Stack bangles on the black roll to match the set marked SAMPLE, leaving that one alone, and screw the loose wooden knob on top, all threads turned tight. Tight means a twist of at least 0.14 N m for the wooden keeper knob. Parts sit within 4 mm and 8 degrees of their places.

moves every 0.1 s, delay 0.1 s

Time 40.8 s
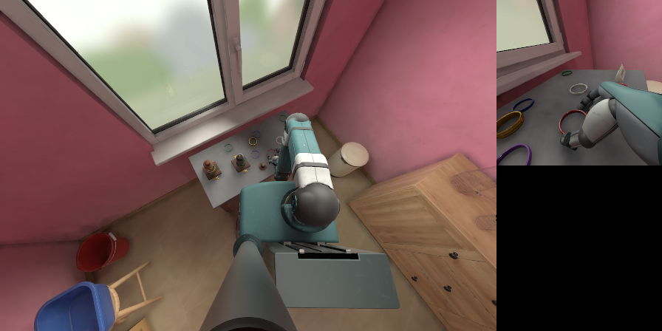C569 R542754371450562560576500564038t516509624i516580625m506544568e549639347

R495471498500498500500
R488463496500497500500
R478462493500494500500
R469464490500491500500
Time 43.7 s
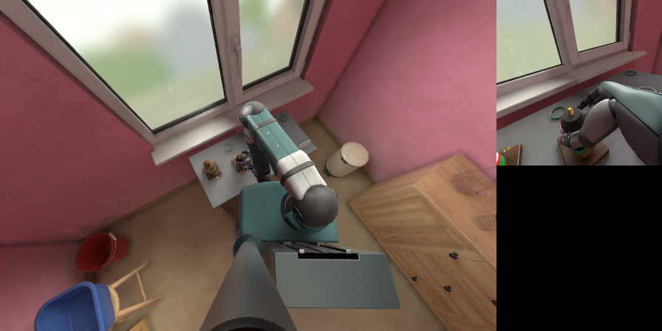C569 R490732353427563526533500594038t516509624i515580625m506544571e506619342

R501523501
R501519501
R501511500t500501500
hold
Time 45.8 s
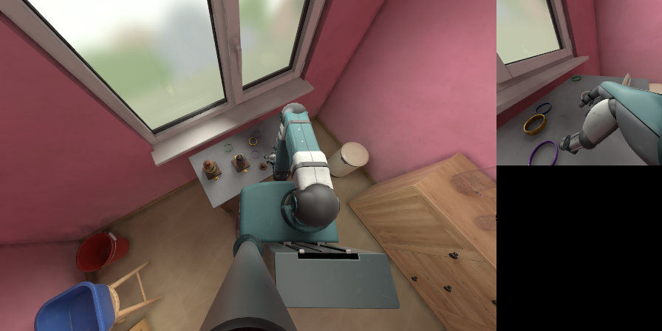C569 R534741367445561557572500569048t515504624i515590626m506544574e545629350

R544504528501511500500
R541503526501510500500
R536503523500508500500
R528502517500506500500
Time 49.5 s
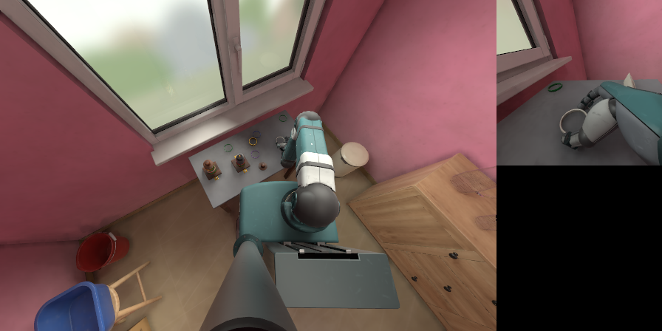C569 R559754395457560567584500554037t516511625i515583625m506543568e559636347

R485464491500497500500
R475465485500495500500m500500501
R467469480500493500500
R462472477500492500500
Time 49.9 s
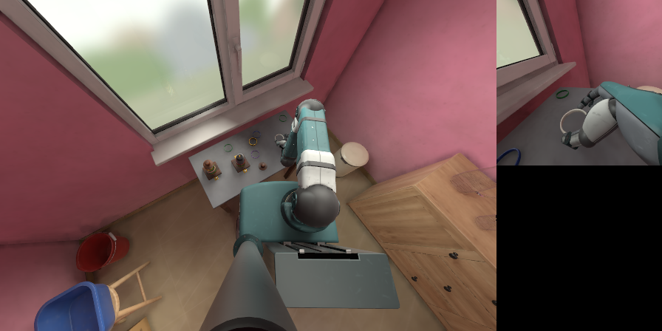C569 R553740391454560566582500557037t515511625i515582625m506544571e556623350

R460474476500491500500
R459475476500490500500
R459477476501490500500
R459480476501489501500
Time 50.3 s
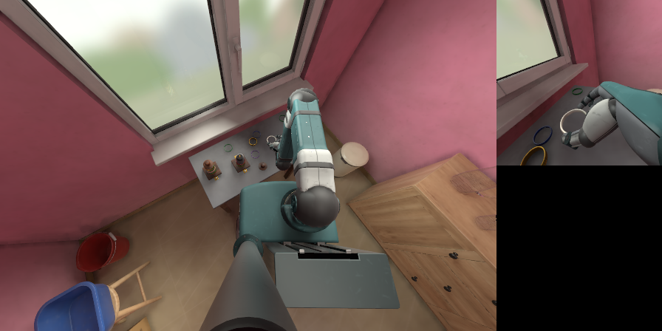C569 R537728381447561559574500567037t515511625i515582625m506544571e546613352

R458483475500489501500
R458486475500488501500
R458489475500488500500
R458492476500487500500
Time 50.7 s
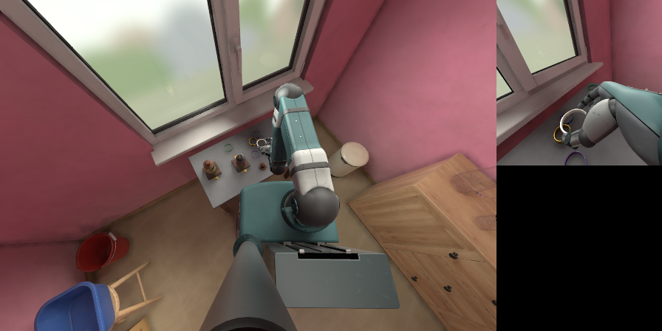C569 R521721371438560550563500578037t515511625i515582625m506544571e533608351

R459494476500487501500
R459497476500487501500
R460499476500487501500
R463504477500488500500
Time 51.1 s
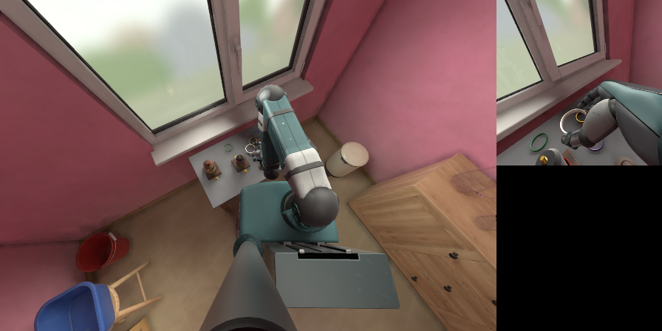C569 R504718360430560538548500588037t515511625i515582625m506544571e518608347

R468508480500489500500
R480512488
R491514495500497501500t501502500
R498512499
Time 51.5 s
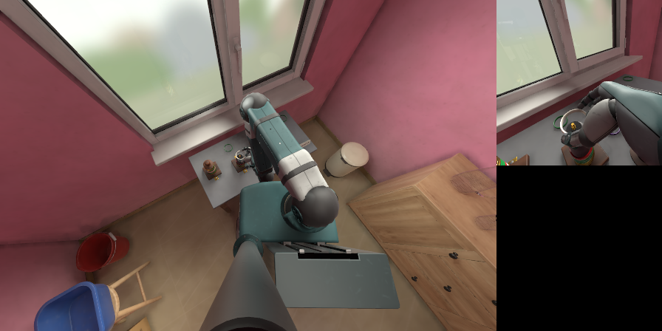C569 R491721353425560528535500594037t515511625i515582625m506544571e507611343

R500508500
hold
hold
hold
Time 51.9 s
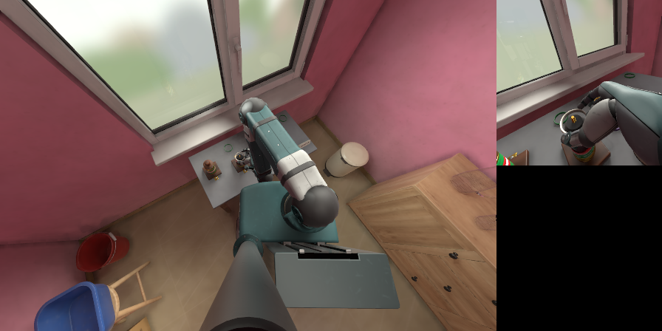C569 R491725352425560528534500594037t516511625i515582625m506544571e506615342

R500500500
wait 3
R500507500
R500515501t500502500
R500522501i500499500
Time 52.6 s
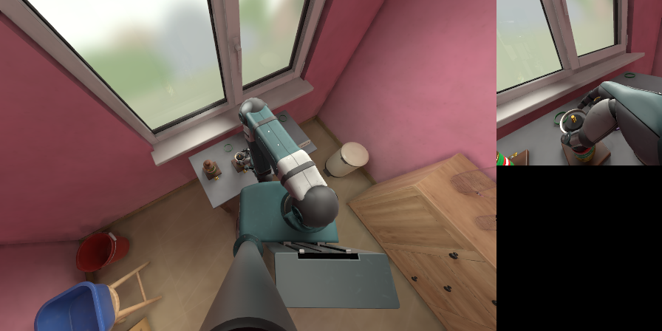C569 R490726352425560527534500594037t516511625i515582625m506544571e506616342

R500526500
R501527500
R501524500
R501515500500500499500m500500501
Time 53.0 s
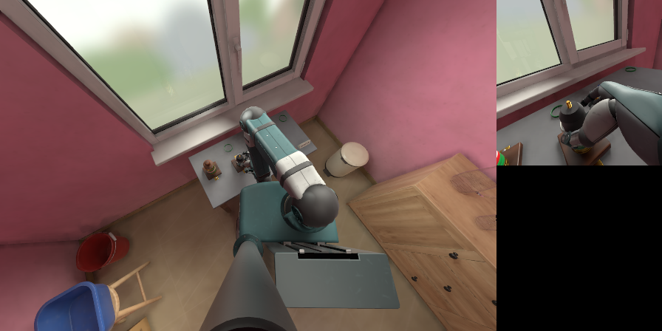C569 R490736352425560527534500594037t516511625i515582625m506544571e506626341

hold
hold
hold
R503499499500501500500t500501500i500499500
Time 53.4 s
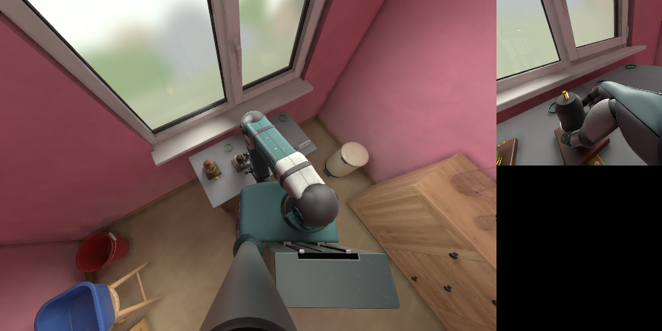C569 R490740352425560527534500594037t516511625i515582625m506544572e506629341

R508498497500502500500t501500500i500499500
R518495493500504500500t500498500i500502500
R529493490500506500500t500495500i500505500
R539494490500510500500t499495500m500500501
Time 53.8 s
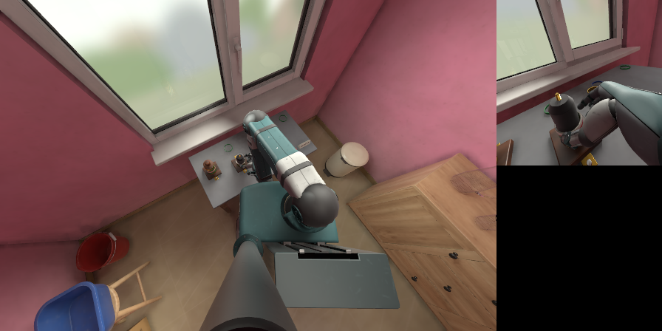C569 R494739351426560529537500593037t517511625i515582625m506544572e509629342

R546496493500513501500
R550499500501516501500m500500502
R553502506501518501500t499499500
R554504509501519501500
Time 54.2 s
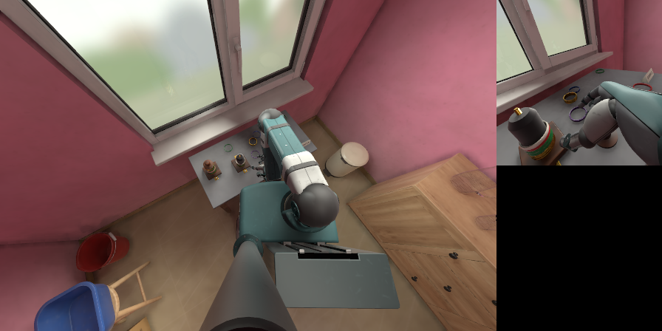C569 R515737349433559545556500583044t516506625i515587625m506544574e523633346

R554505511501519501500
R554505512501519501500
R554506512501518501500
R554506512501518500500
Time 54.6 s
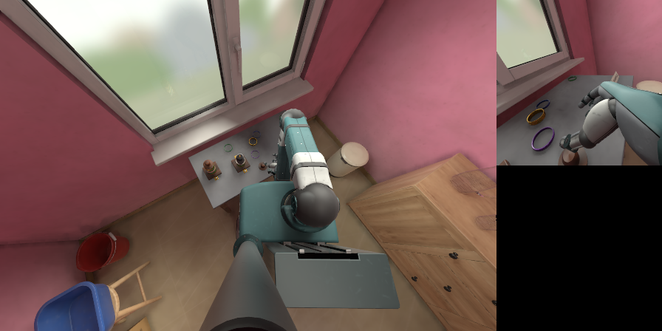C569 R538739354446557562576500565045t515506625i515587625m506544574e544636348

R555506512501517500500
R554505512501517500500
R554505512501516500500
R552504512501514500500
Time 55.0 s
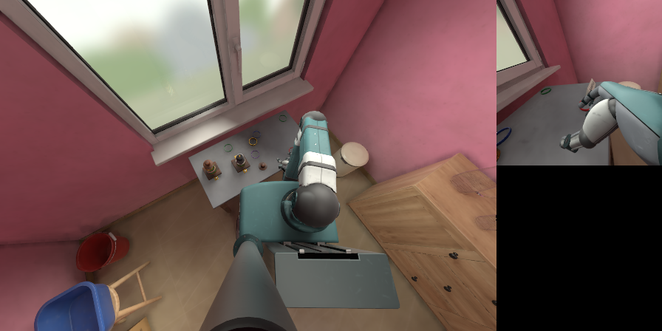C569 R560741360462556574589500545045t515506625i515587625m506544574e564636346

R548504510501513500500
R537503508501510500500
R527502505501506500500
R516501503500504500500
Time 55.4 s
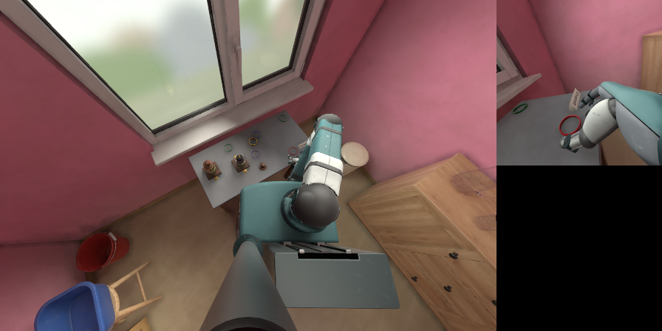C569 R578743364474554580595500530045t515506625i515587625m506544574e577635342

R509501501
R505500500
R502500500
R501500500500500500500
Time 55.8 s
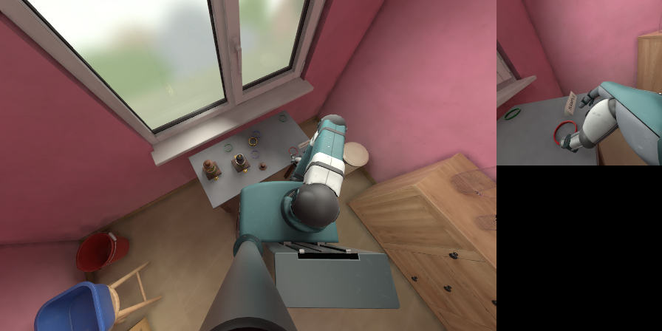C569 R582743365477554581596500528045t515506625i515587625m506544574e580634340

hold
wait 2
R497505507500498500500
R495511515500497500500
R494516519500496500500
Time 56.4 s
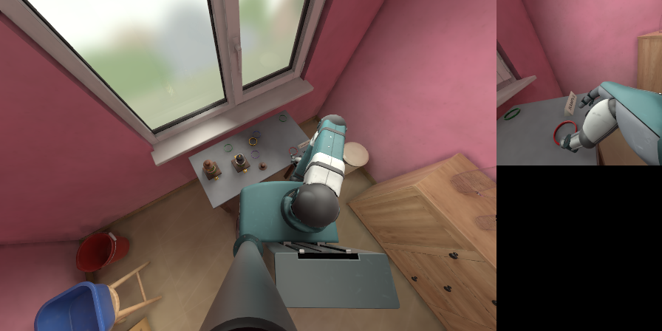C569 R581744366476554580596500528045t515506625i515587625m506544574e579635341

R494519518500496500500
R496520513
R498517506
R499510502
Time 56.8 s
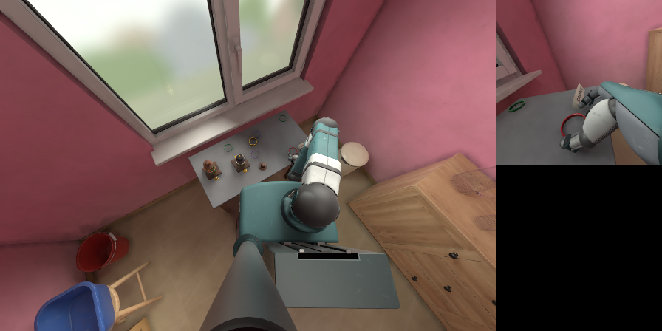C569 R579752373473554579594500533045t515506625i515587625m506544574e575640340

hold
hold
Rt499503500i500497500
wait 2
Rt499499500i500499500
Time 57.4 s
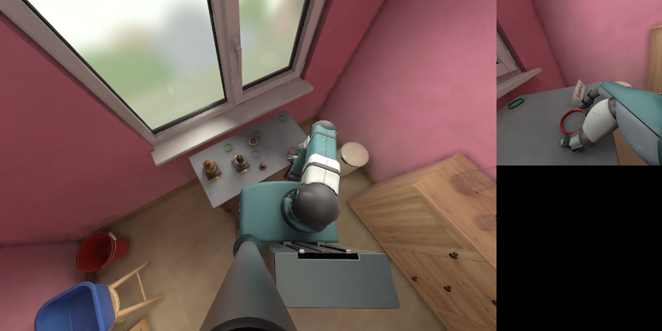C569 R579754374472554579594500533042t516507625i516585625m506544574e574642340

Rt499506500i500492500m500500499
Rt499513499i500485499m500500497
Rt500519498i501481498
Rt499514499i500487499m500500497
Rt499505500i500494500m500500497
Rt499498500i499500500m500500497
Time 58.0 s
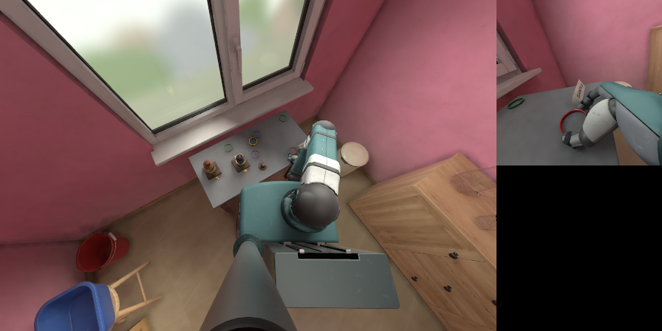C569 R579754374472554579594500533035t516512625i516580625m506544571e575642340

Rm500500497
R500499500t499501500m500500501
R500491500i500499500
R498480499500499500500t499503500m500500503
R489468497500497500500
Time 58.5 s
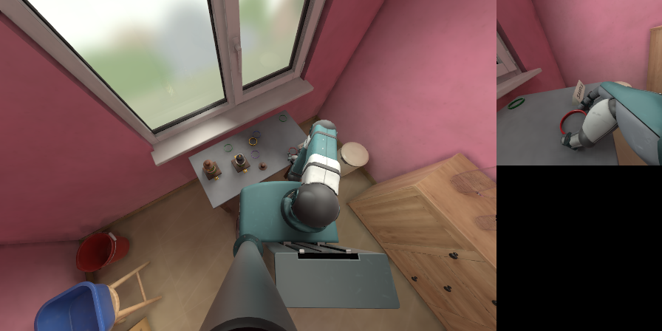C569 R579753373472554579594500533037t516510625i515580625m506544569e575641340

R478462495500495500500t500502500i500498500
R466465493500492500500
R456471490500490500500
R452474489501488500500t501502500
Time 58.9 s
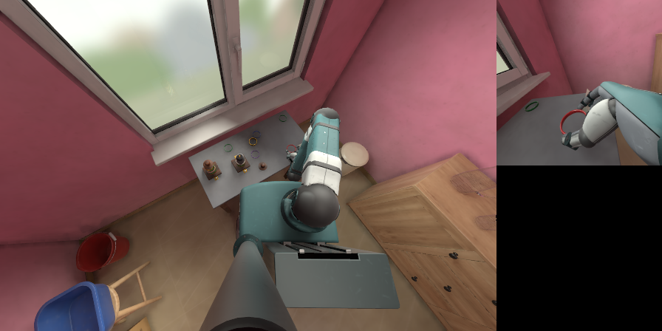C569 R570739371467555577592500539037t515510625i515581625m506544571e571629345

R451475489501487500500
R450475489500487501500
R449477489500486501500
R449480489501485500500
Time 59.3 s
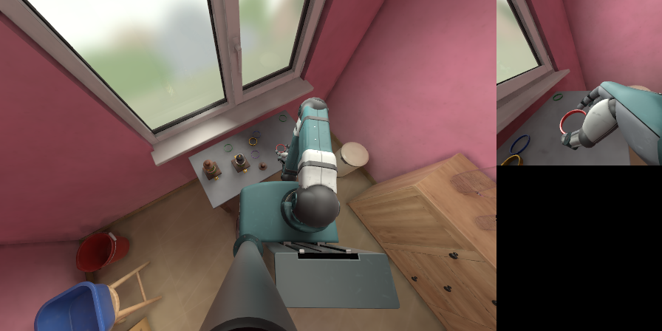C569 R550728366454555570584500555037t516510625i515580625m506544571e557622350

R449483490501485500500
R449486490500485501500
R449489489500484501500
R449492489500484500500
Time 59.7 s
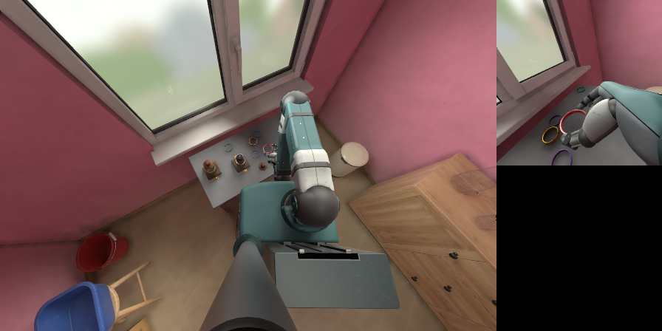C569 R529720362441555559570500571037t516510625i515580625m506544571e539616351

R450495489500484500500
R450498489500485501500
R451500489500485501500
R453502490500486500500
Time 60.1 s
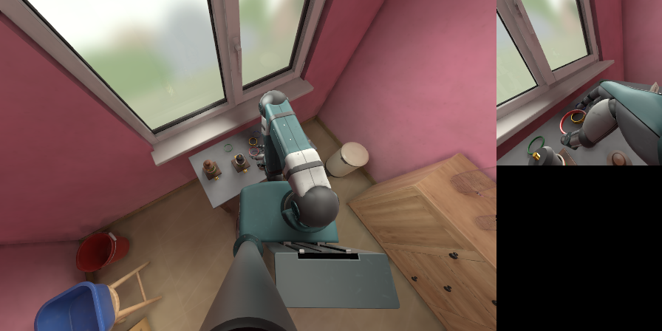C569 R508718357429555544553500585037t516510625i515580625m506544571e520614348

R457505490500487500500
R471511493500492501500
R486516496500496500500
R496514499
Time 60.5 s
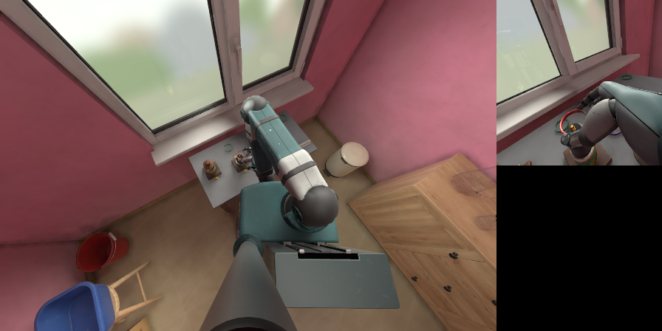C569 R492721353422555532538500593037t516510625i515580625m506544571e507614343

R500508500
R500504499
hold
hold
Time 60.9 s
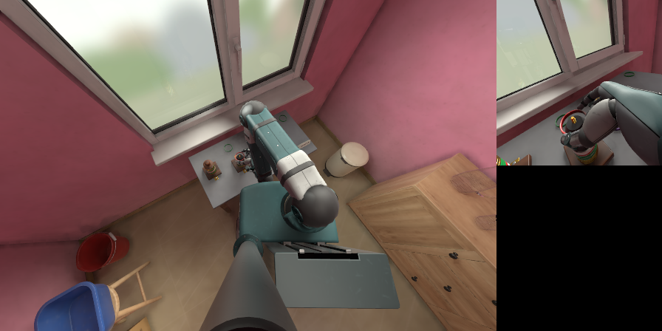C569 R491725352422555531536500593037t516510625i515580625m506544571e506618342

hold
hold
R501506501
R501513502
R501519501
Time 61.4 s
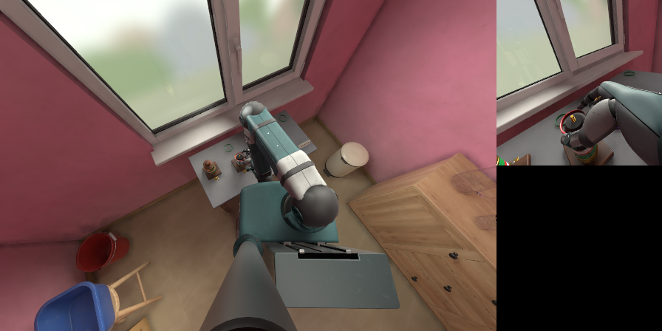C569 R491726353422555531537500593037t516510625i515580625m506544571e506619342

R501523500m500500501
R501524500
R501521500
R501512500
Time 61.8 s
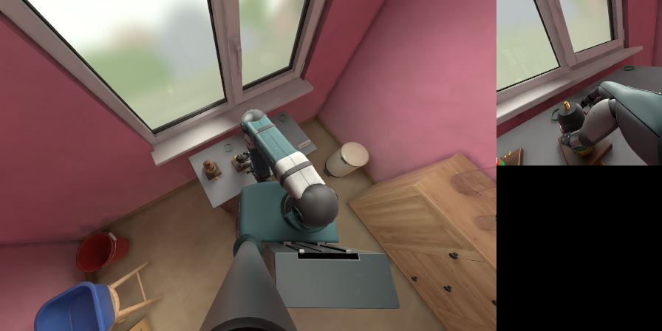C569 R491736353422555531537500593037t516510625i515580625m506544572e507628341

R500504500
hold
hold
R503499499500501500500t499501500i500499500
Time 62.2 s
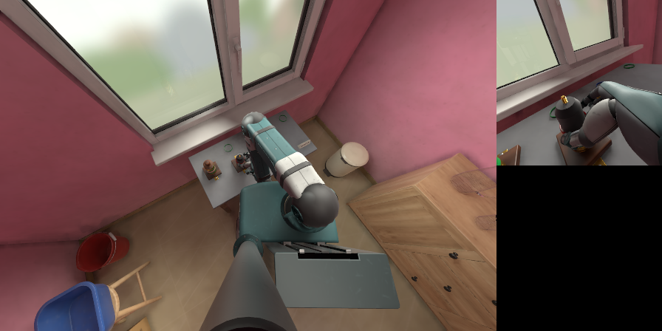C569 R491738353422555531537500593037t516510625i515580625m506544572e507631341

R508498497500502501500t500501500
R517496493500504501500t500499500i500501500
R526494491500506500500t500497500i500504500
R535493495500509500500t500494500i500509500m500500501
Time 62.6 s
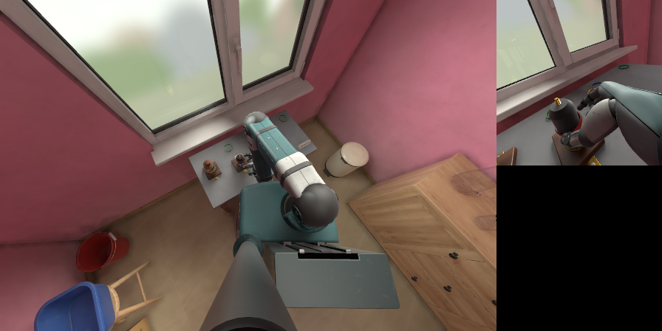C569 R496737351423554534540500591037t516510625i515581625m506544572e509631341

R541494503500512500500
R540498518500513500500t499496500m500500502
R537502531500513500500
R534504539500513500500
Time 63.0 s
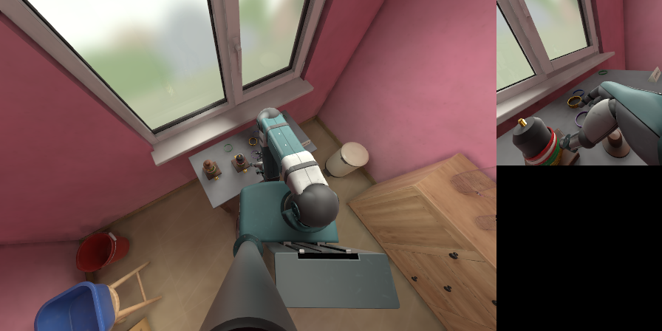C569 R512735355430555546555500583047t515504625i515589626m506544573e521631346

R533504541500512500500
R533504542500511499500
R534504542500510499500
R534504542500509499500
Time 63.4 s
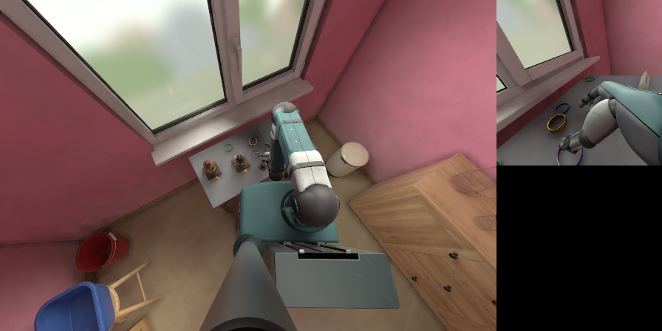C569 R525737373439554557568500573048t515504625i515589626m506544574e535628350

R534504542500509500500
R534504542500508500500
R534504541500508500500
R534503542500507499500
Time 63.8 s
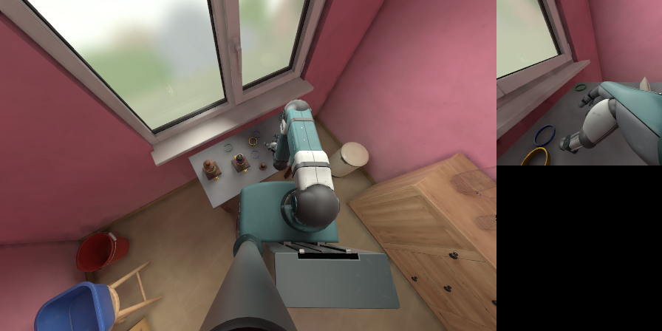C569 R539739391446554564577500564048t515504625i515589626m506544574e546626350

R535504542499507499500
R535504542499506500500
R534504541500506500500
R534504541500505499500
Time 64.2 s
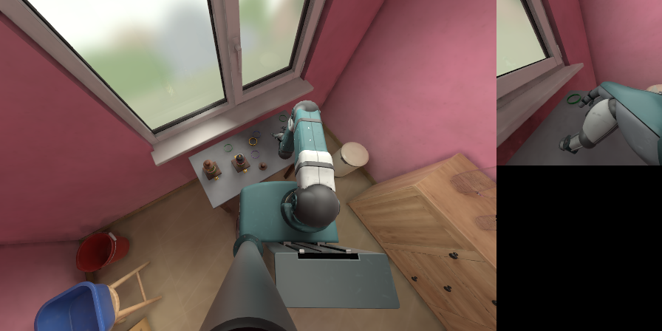C569 R553741409452554569582500557048t515504625i515589626m506544574e554626350

R534504540500505499500
R533503539500505500500
R530503535500504500500
R523503526499503500500
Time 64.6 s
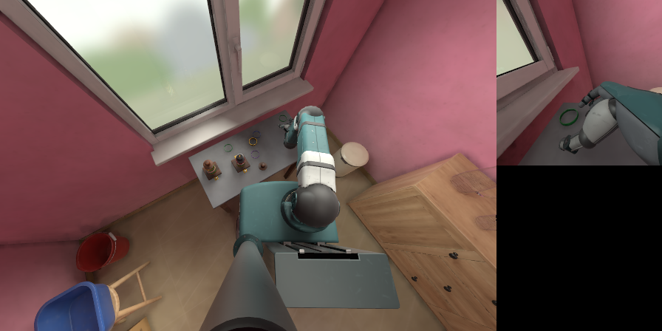C569 R566742426457554572586500551048t515504625i515589626m506544574e559631348

R516502516
R510500509500501499500
R506500505
hold
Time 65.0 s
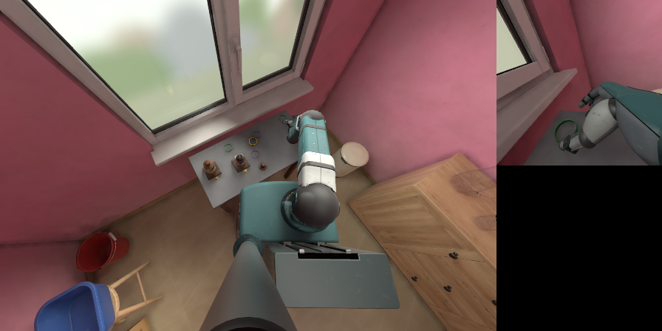C569 R572743433459555573587500549048t515504625i515589626m506544574e562635346

R502501500
hold
hold
hold
R496505507
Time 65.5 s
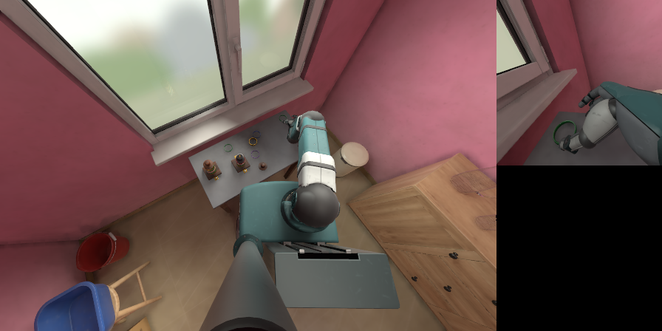C569 R572743433459555573587500549048t515504625i515589625m506544574e562636346

R492511514500498501500
R489516518
R490519517500498500500
R493519511
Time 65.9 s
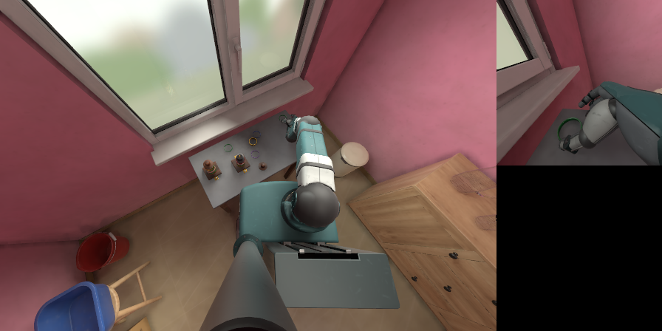C569 R569747438457554572586500551048t515504625i515589626m506544574e560643344

R498517505
R500511502500500500500
hold
Ri500499500
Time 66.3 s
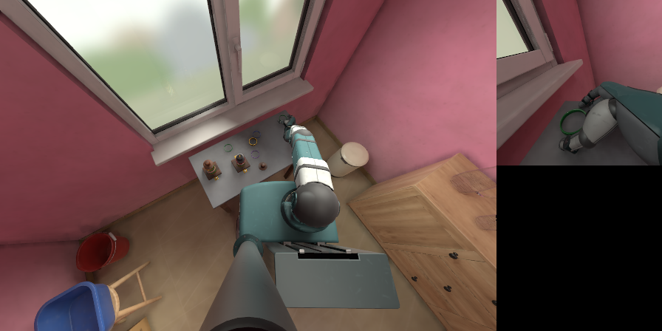C569 R567754441456554572585500552048t515504625i515589626m506544574e557655338

Rt500504500i500495500m500500499
Rt500509500i500490500m500500497
Rt500515500i501484500
Rt500519498i501481498m500500497
Rm500500497
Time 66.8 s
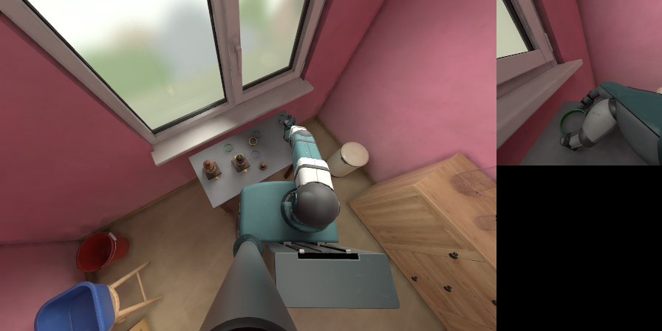C569 R567754441456554572585500552040t516509625i516583626m506544572e557656338

Rt499506499i500494499m500500497
Rt499503500i500497500m500500497
Rt499502500i499498500m500500497
R500499500t499501500i499499500m500500499
R500491500m500500501
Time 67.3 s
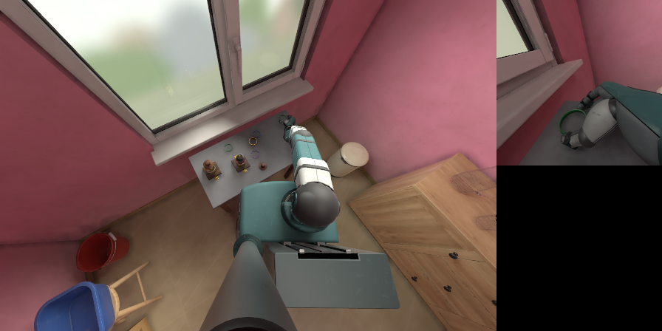C569 R567754441456554572585500552036t516511625i516580626m506544567e557656338

R499481499i500499500m500500503
R493470493500499500500
R486465484500498500500m500500502
R477468474500497500500
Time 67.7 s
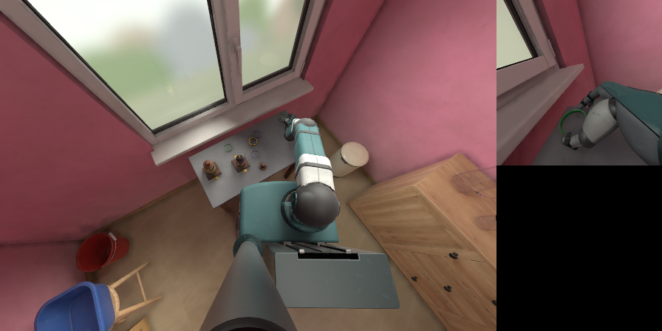C569 R567747440456554571585500552037t515510624i515581626m506544569e558644344

R469475467500496500500m500500501
R466479464500495500500m500500501
R465480464500494500500
R464480463500494500500
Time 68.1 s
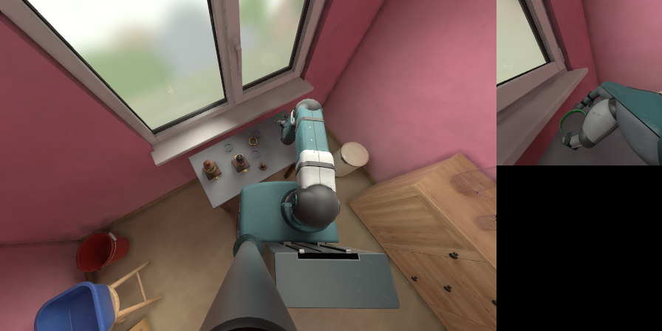C569 R555735425452555569582500557037t515510624i515581626m506544571e555625350

R464480462500494500500
R464481463500494500500
R464482463500493501500
R464483463500493501500
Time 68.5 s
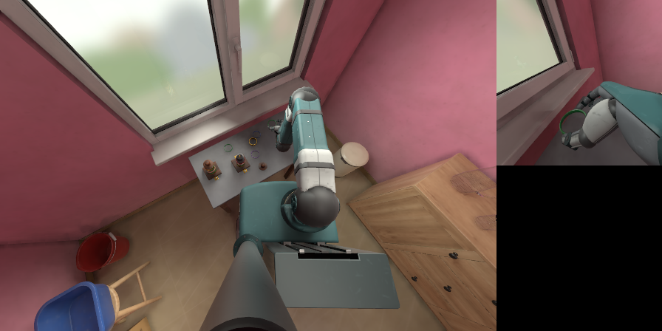C569 R542727411448555565578500563037t515510624i515581626m506544571e548613351

R465485463500493501500
R465488463500492500500
R464490463501491500500
R465492463501491501500
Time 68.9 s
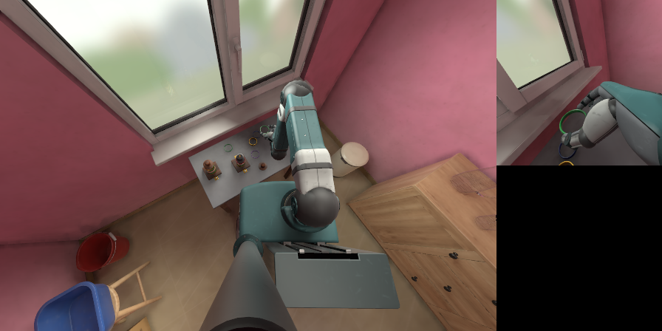C569 R527720393440555558570500571037t515510624i515581626m506544571e540606351

R466494464500491501500
R466497464500491500500
R466499464500490500500
R467500465500490501500
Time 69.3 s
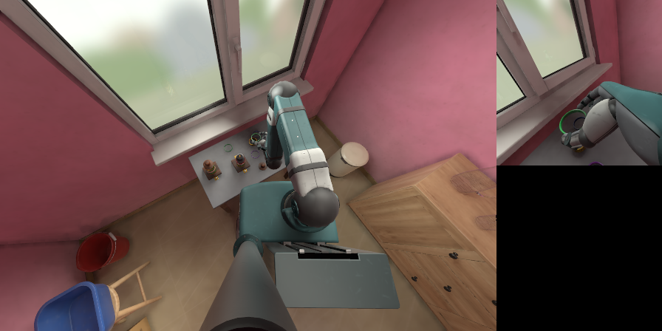C569 R513718378433555550560500580037t515510624i515581626m506544571e529606350

R468501465500490501500
R468501465500489500500
R468501465500489500500
R470504467500489500500
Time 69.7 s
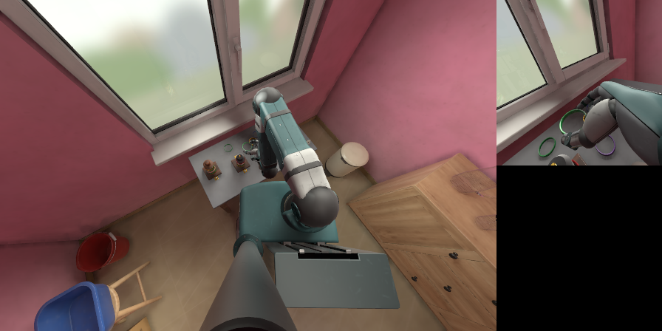C569 R500718363427555540548500588037t515510624i515581626m506544571e517609347

R474507471500490501500
R483512482500494501500
R492515492500497500500
R497512498
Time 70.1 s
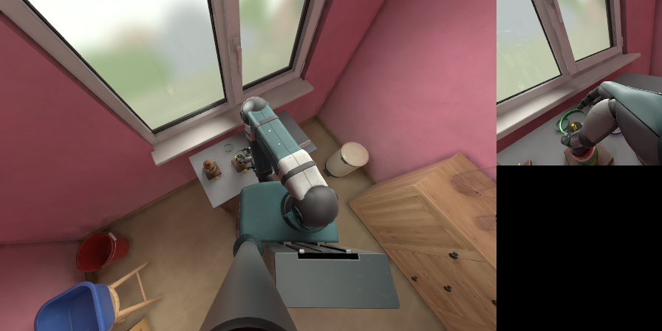C569 R491722353422555531538500593037t515510624i515581626m506544571e507615343

R499507500
R500504499
hold
hold
